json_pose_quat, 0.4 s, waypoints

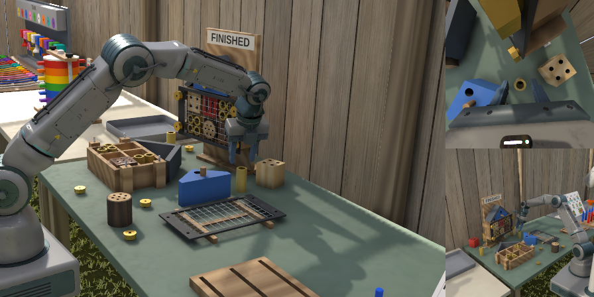R 683 -52 99, 13 31 -94, 94 -34 1, 48. Base. Camera -269 -1219 597, 58 76 -30, 80 -60 3
{"arm": {"position": [0.683, -0.052, 0.099], "rotation": [0.093, -0.807, -0.565, -0.143], "gripper": 0.048}, "base": [0.000, 0.000, 0.000]}

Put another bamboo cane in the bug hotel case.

{"arm": {"position": [0.682, -0.052, 0.075]}}
